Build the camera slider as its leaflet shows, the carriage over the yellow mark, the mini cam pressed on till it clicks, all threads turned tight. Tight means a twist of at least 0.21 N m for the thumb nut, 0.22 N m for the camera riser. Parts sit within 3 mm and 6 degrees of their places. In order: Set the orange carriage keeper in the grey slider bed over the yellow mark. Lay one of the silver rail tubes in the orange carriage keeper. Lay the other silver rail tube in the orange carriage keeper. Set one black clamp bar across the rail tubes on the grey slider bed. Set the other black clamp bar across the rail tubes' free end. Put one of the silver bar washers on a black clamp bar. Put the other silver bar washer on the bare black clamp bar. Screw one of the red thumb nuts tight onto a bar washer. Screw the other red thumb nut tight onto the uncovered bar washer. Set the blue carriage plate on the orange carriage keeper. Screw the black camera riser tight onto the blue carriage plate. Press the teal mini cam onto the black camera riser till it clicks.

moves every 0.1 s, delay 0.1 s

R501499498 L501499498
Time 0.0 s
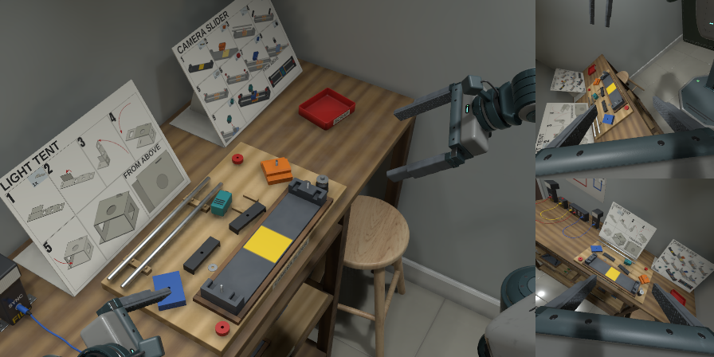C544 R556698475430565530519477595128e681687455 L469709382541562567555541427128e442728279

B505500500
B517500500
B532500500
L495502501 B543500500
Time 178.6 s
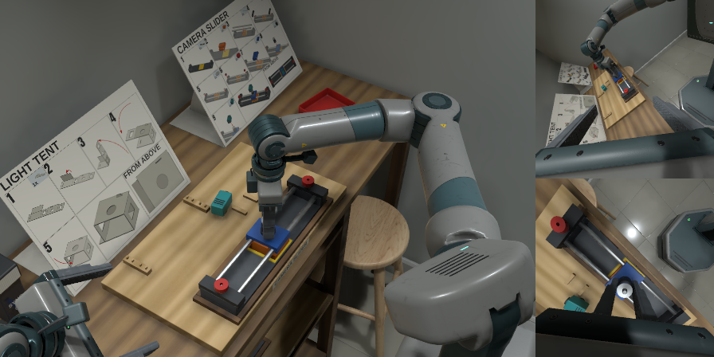C544 R498774489500600500506500400032e582710506 L445709394541562566555541427128e418728290

R501499499500503500500
R501499499500521500500
R501499499500544500500
R501499499500563500500e496499500
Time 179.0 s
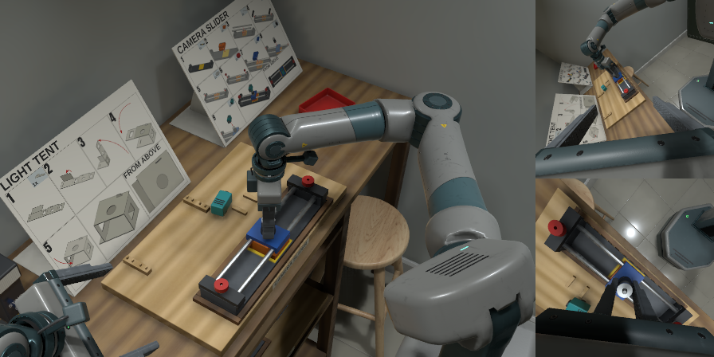C544 R499774489499600500496500400032e582710506 L445709394541562566555541427128e418728290

R501499499500572500500
R501499499500574500500
R501499498500575500500
R501499498500575500500
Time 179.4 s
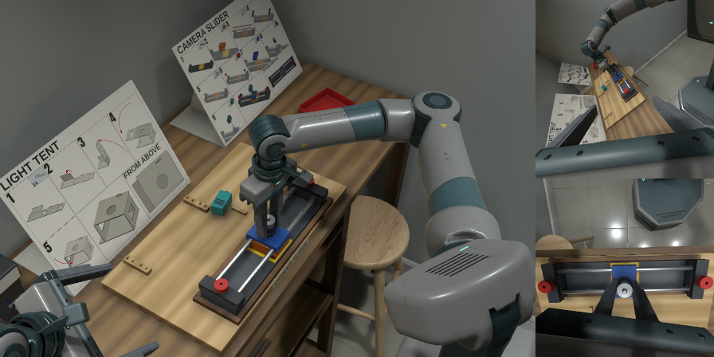C544 R499774490500600500426500433032e582710506 L445709394541562566555541427128e418728290

R501499498500575500500
R501500498500574500500e496501500
R500500499500574500500
R500500499500574500500
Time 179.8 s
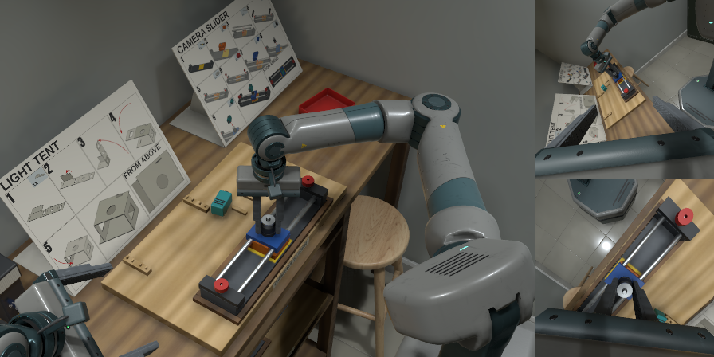C544 R499774489500600501401500512032e582711506 L445709394541562566555541427128e418728290

R500500499500575501500
R501500498500575501500e498499500
R501500498500575501500
R501500498500575501500
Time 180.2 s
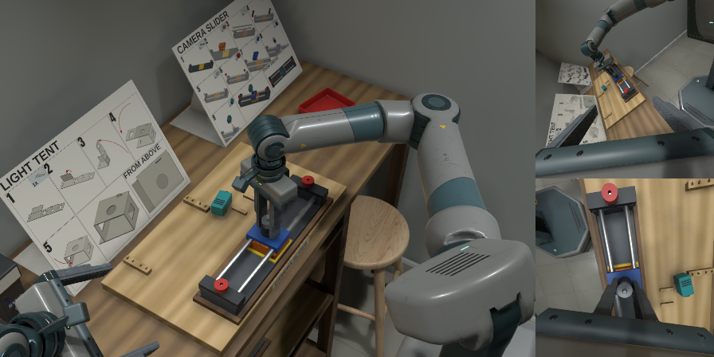C544 R499774489500600500443500582032e582711506 L445709394541562566555541427128e419728290

R501500499500575501500
R500500499500575500500
R500500499500574500500
R500500499500574500500e496501500
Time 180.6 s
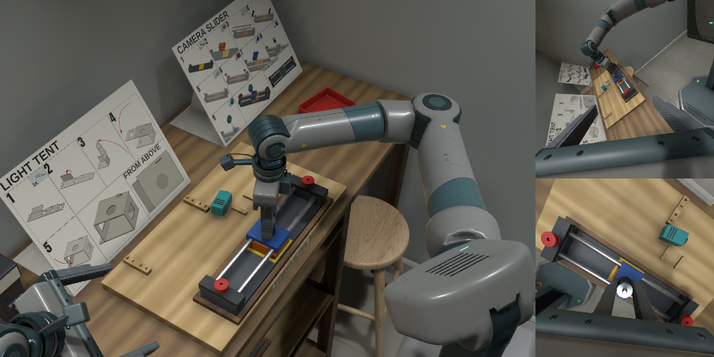C544 R499774489500600500525500597032e582711506 L445709394541562566555541427128e418728290

R500500499500574500500
R500500499500575500500
R501500498500575500500
R501500498500575500500
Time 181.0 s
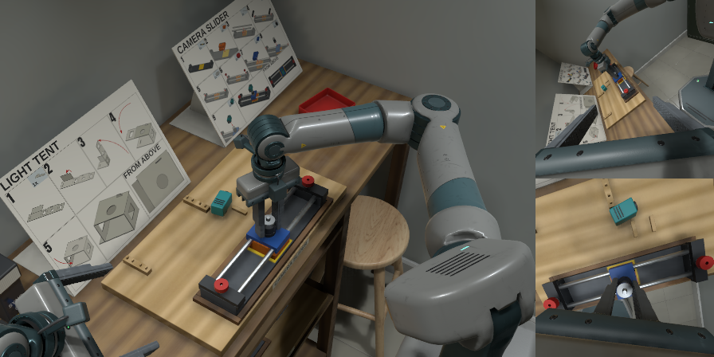C544 R499774489500600500589500546032e582711506 L445709394541562566555541427128e419728290

R501500498500575500500e497500500
R501500499500575500500
R500500499500575500500
R500500499500574500500
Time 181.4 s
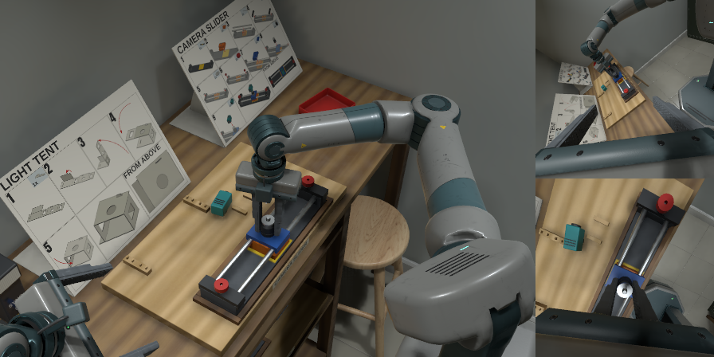C544 R499774489500600500593500463032e582711506 L445709394541562566555541427128e419728290

R500500499500560500500
R501500499500537500500
hold
hold
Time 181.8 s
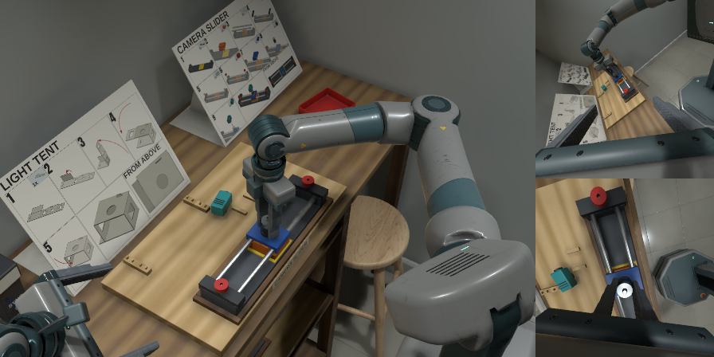C544 R499774489500600500554500416032e582712506 L445709394541562566555541427128e418728290

hold
hold
R501500499501500500513
hold
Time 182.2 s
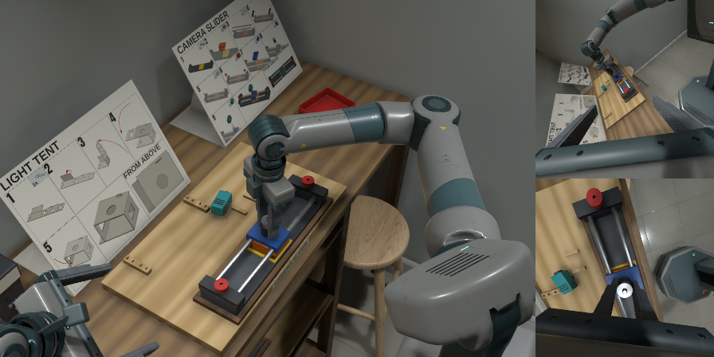C544 R499774489500600500552500415033e582712506 L445709394541562566555541427128e418728290

hold
R500499498500499500500
R500499498500494500500
R500499498500474500500e499497501
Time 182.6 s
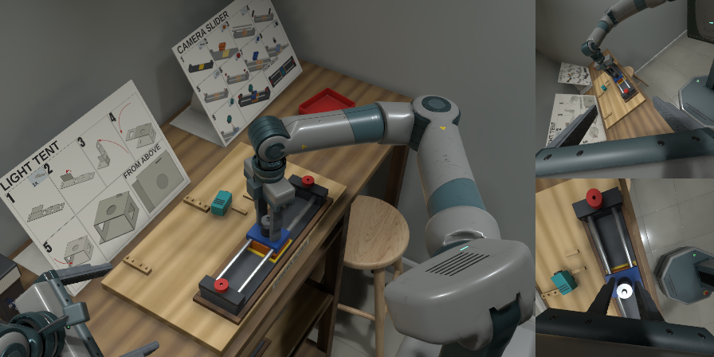C544 R499774489500600500553500415045e582712506 L445709394541562566555541427128e418728290

R500499499500451500500
R500498499500435500500
R500498499500428500500
R500498499500426500500
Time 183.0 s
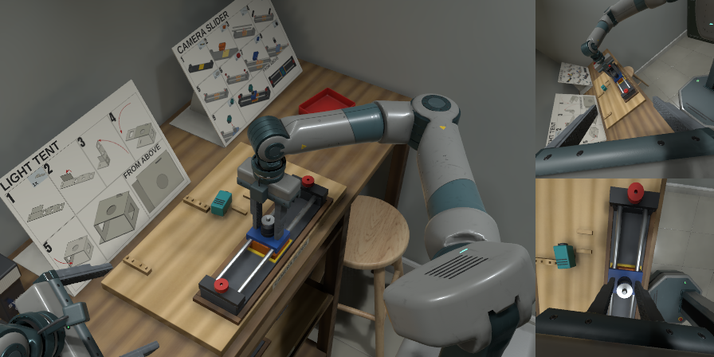C544 R499774489500600500588500453045e582712506 L445709394541562566555541427128e418728290

R501499499500425500500
R501498499500425500500e498498500
R501498499500425500500
R500498499500426500500
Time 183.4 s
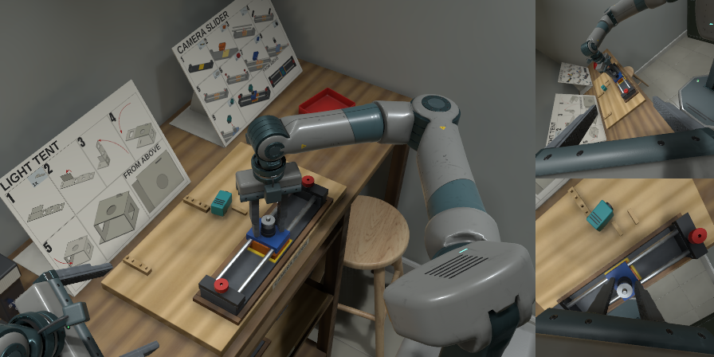C544 R499774489500600500594500535045e582712506 L445709394541562566555541427128e418728290

R500499499500426500500
R500499499500426500500
R501499499500425500500
R501499498500425500500e498499500
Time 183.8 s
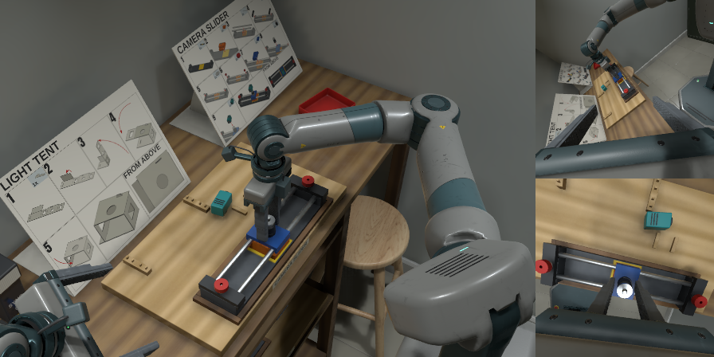C544 R499774490500600500536500593045e582711506 L445709394541562566555541427128e418728290

R501499498500425500500
R500498498500426500500
R500499499500426500500
R500499499500426500500
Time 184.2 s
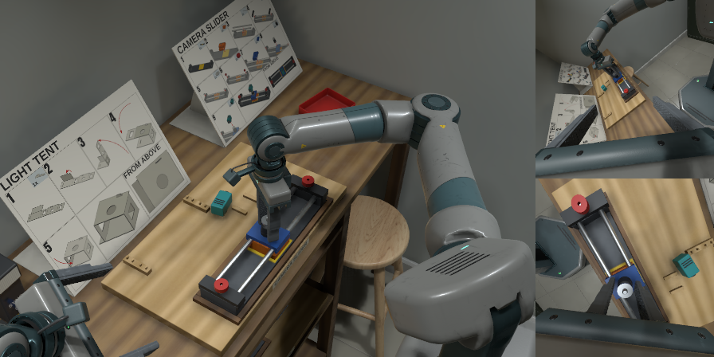C544 R499774489500600500454500589045e582711506 L445709394541562566555541427128e419728290

R501499499500425500500e498498500
R501498499500425500500
R501498499500425500500
R501498498500425500500
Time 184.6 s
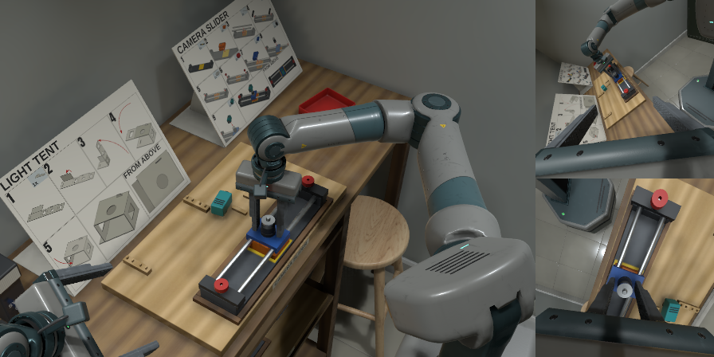C544 R499774489500600500403500523045e582711506 L445709394541562566555541427128e419727290

R500499499500426500500
R500499499500426500500
R500499499500426500500e498497501
R501498498501425500500
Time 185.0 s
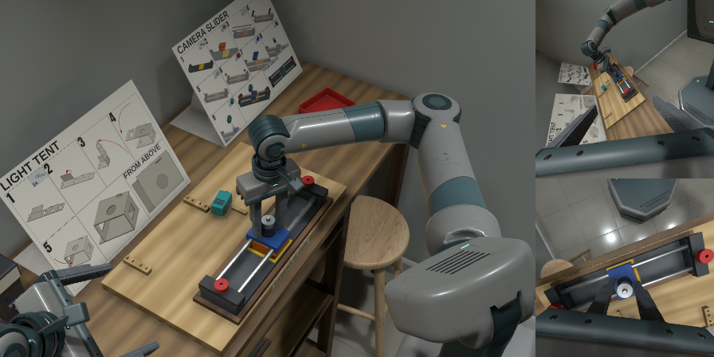C544 R499774489500600500418500443045e582711506 L445709394541562566555541427128e419727289

R501498499501425500500
R500498499501427500500
R500499499500445500500
R500499499500468500460
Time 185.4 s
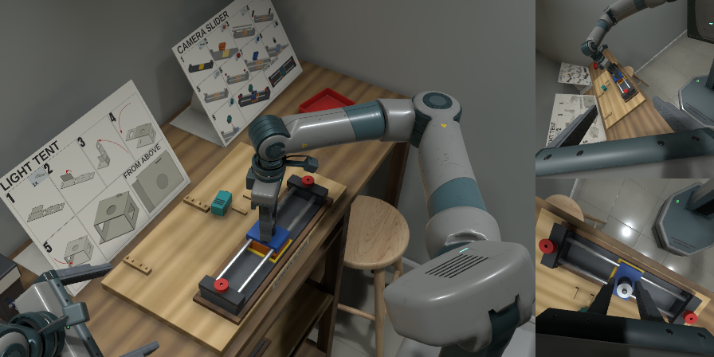C544 R499774489500600500488500401045e582710506 L445709394541562566555541427128e418728290

R501499499500487500460
R501498499501496500460
hold
R500498499500502500500
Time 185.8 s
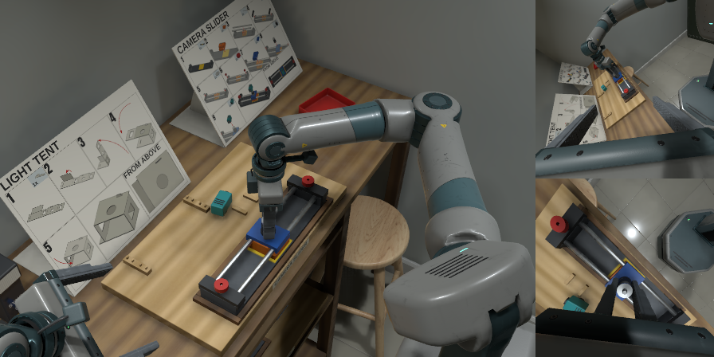C544 R499774489500600500507500400031e582710506 L445709394541562566555541427128e418728290

R500499499500520500500
R500499499500543500500
R501499498500562500500
R501499498500571500500e497499500
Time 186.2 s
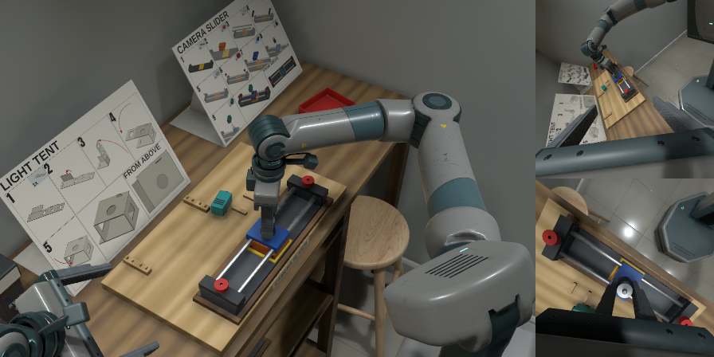C544 R499774490500600500480500402031e582710506 L445709394541562566555541427128e418728290

R501499498500573500500
R501499498500574500500
R501499498500574500500
R501499499500575500500
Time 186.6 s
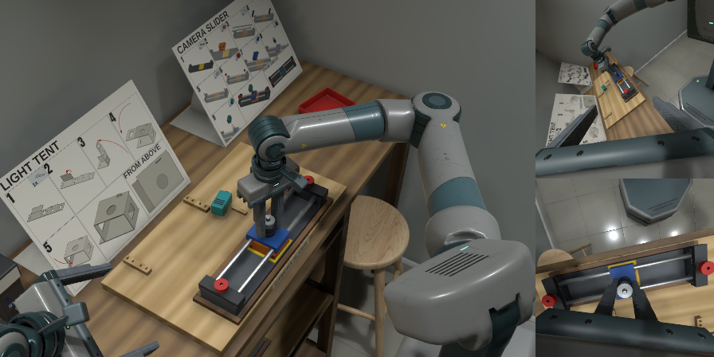C544 R499774489500600500414500448031e582710506 L445709394541562566555541427128e418728290

R501499499500575500500
R501499499500575500500e497500500
R501499499500575500500
R501499499500575500500
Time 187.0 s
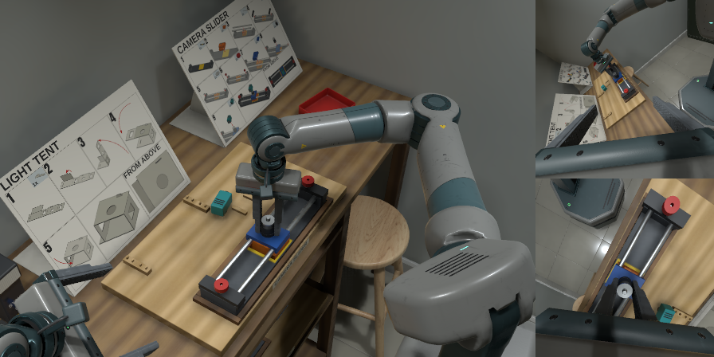C544 R499774489500600500405500530031e582711506 L445709394541562566555541427128e418728290

R501499498500575500500
R501499498500574500500
R501499498500574501500e497500500
R501499498500574501500
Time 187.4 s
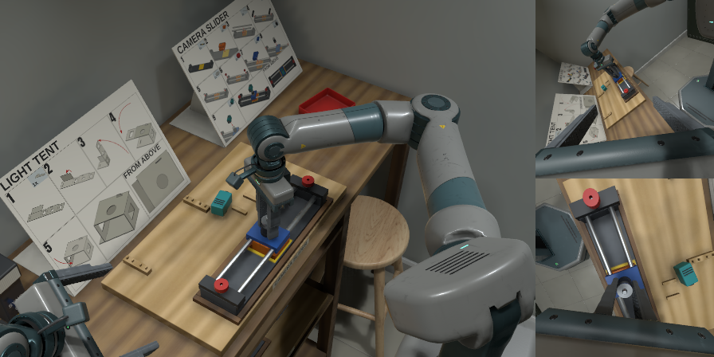C544 R499774489500600500460500592031e582711506 L445709394541562566555541427128e419727290

R501499498500575501500
R501499499500575500500
R501499499500575500500
R501500499500575500500e496500500
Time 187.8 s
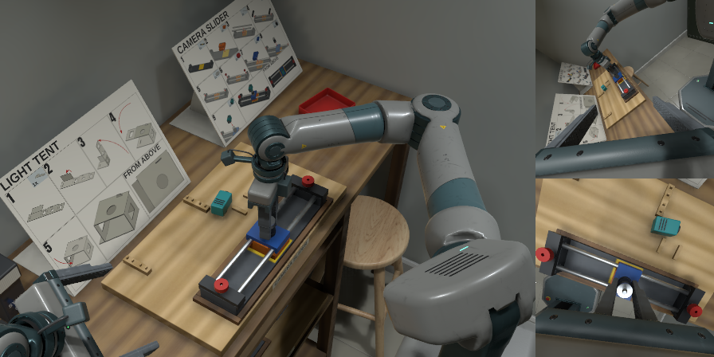C544 R499774489500600500542500591031e582711506 L445709394541562566555541427128e418728290

R501500499500575500500
R501500499500574500500
R501500499500574500500
R501500498500574500500
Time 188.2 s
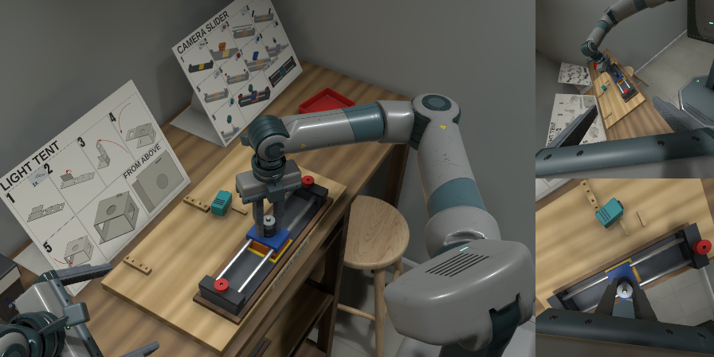C544 R499774489500600500596500528031e582711506 L445709394541562566555541427128e418728290

R501500498501575500500e496501500
R500500498501575500500
R500500498500575500500
R500500499500562500500
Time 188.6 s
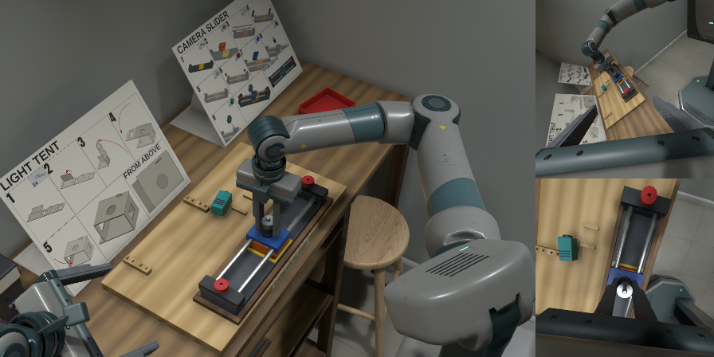C544 R499774489500600500585500447031e582712506 L445709394541562566555541427128e418728290

R500500499500539500500
R500500499500518500500
hold
hold
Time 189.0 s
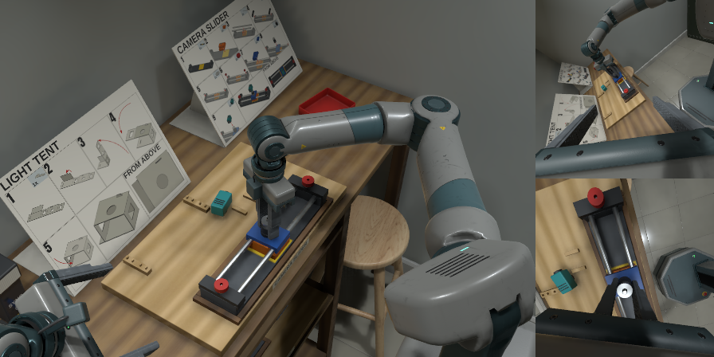C544 R499774489500600500553500415031e582712506 L445709394541562566555541427128e418728290

hold
R500500499500499500514
hold
hold
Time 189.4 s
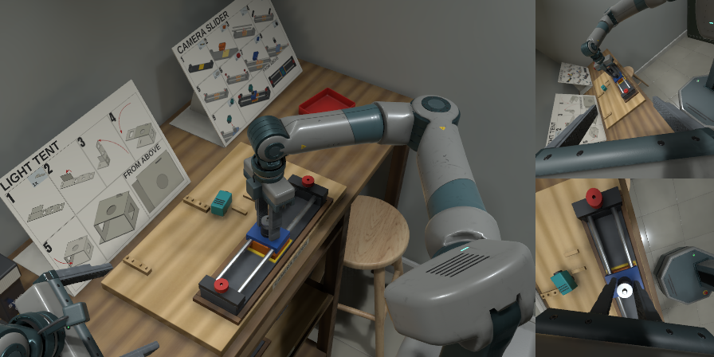C544 R499775489500600500552500415045e582712506 L445709394541562566555541427128e418728290

R501498498
R501498498500496501500
R501498498500477500500
R500499499500454500500e497498500
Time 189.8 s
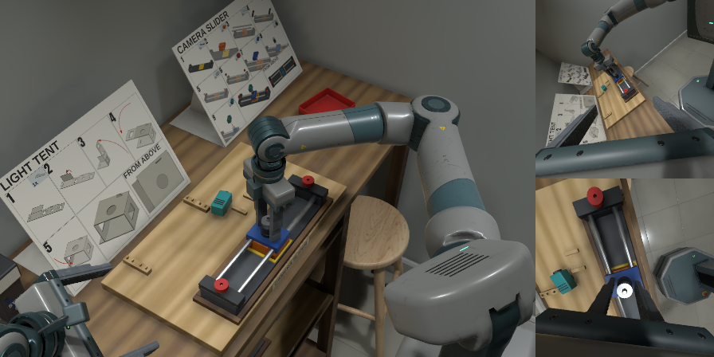C544 R499775489500600500555500416045e582712506 L445709394541562566555541427128e418728290

R500499499500436500500
R500499499500428500500
R501499499500426500500
R501498499501426500500
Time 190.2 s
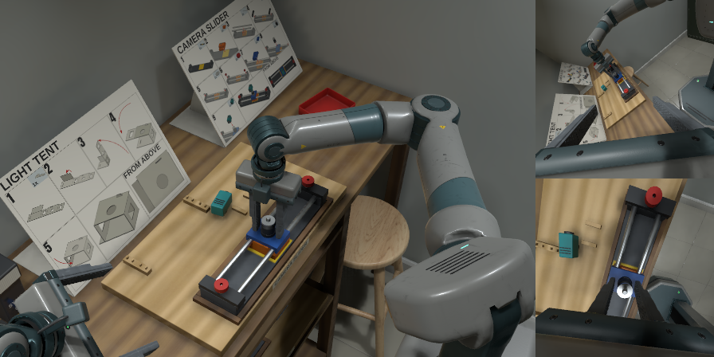C544 R499775489500600500595500470045e582712506 L445709394541562566555541427128e419727290

R501498499500426500500
R500498499500426500500e499497501
R500499499500426500500
R500499499500426501500
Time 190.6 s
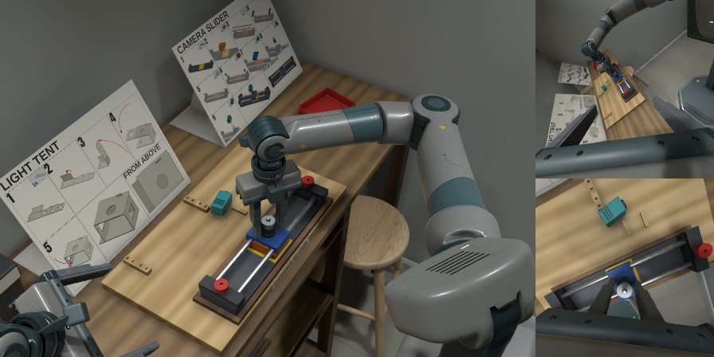C544 R499775489500600500586500552045e582712506 L445709394541562566555541427128e419727290

R501498498500426500500
R501498498500426500500
R501498499500425500500
R500499499500425500500e497499500
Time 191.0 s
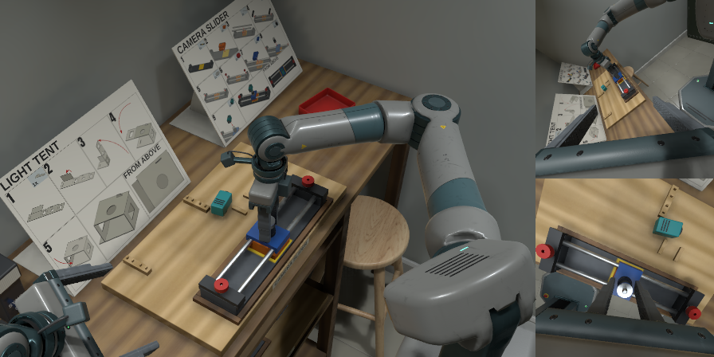C544 R499774489500600500519500598045e582711506 L445709394541562566555541427128e418728290

R500499499500426500500
R500499499500426500500
R500499499500426500500
R501499499500426500500
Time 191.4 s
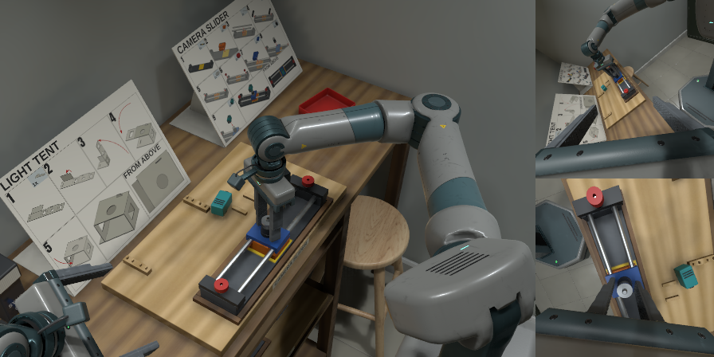C544 R499774489500600500439500579045e582711506 L445709394541562566555541427128e419728290

R501499499500426500500e497499500
R501498498500426500500
R500498498500425500500
R500498498500425500500
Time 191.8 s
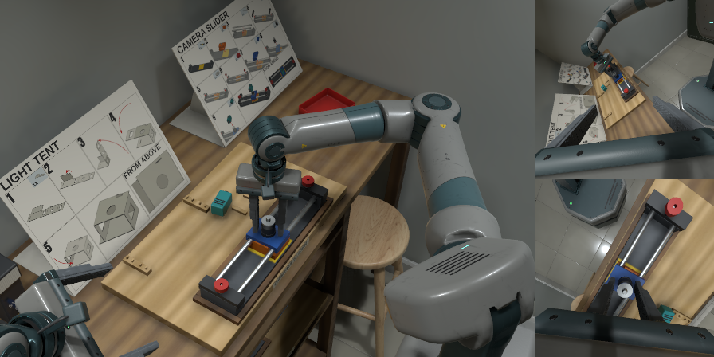C544 R499774489500600500400500507045e582711506 L445709394541562566555541427128e419728290

R500499499501425500500
R501499499501426500500e497499500
R501499499501426500500
R501498499500430500500
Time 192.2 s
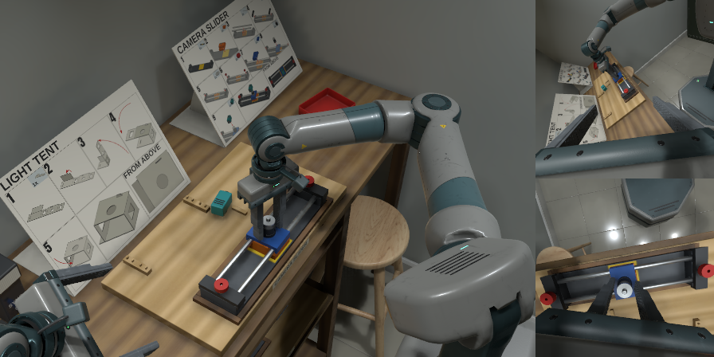C544 R499774489500600500429500429045e582711506 L445709394541562566555541427128e419728290

R500498499500449500500
R500499499500472500460
R500499499500490500460
R501499499500498500469
